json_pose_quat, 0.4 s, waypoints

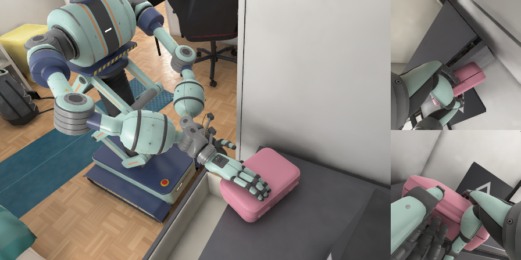R 789 -236 741, 51 -3 -86, 84 -21 51, 96, tips 15 -37 106, 21 134 104, 4 137 104, -13 135 101. L 725 -162 777, 82 -26 51, -47 20 86, 44, tips 15 -17 124, 21 -76 125, 4 -76 125, -12 -77 121. Camera 923 -615 1385, -43 57 -70, 85 51 -10
{"right": {"position": [0.789, -0.236, 0.741], "rotation": [0.177, 0.752, 0.604, 0.198], "gripper": 0.096, "thumb": [0.015, -0.037, 0.106], "index": [0.021, 0.134, 0.104], "middle": [0.004, 0.137, 0.104], "ring": [-0.013, 0.135, 0.101]}, "left": {"position": [0.725, -0.162, 0.777], "rotation": [0.713, 0.392, 0.301, 0.497], "gripper": 0.044, "thumb": [0.015, -0.017, 0.124], "index": [0.021, -0.076, 0.125], "middle": [0.004, -0.076, 0.125], "ring": [-0.012, -0.077, 0.121]}}

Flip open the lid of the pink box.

{"right": {"position": [0.780, -0.233, 0.729], "rotation": [0.157, 0.756, 0.609, 0.183], "index": [0.021, 0.118, 0.114], "middle": [0.005, 0.115, 0.116], "ring": [-0.013, 0.121, 0.110]}, "left": {"rotation": [0.712, 0.393, 0.303, 0.497], "gripper": 0.043, "index": [0.021, -0.076, 0.126], "ring": [-0.012, -0.077, 0.122]}}
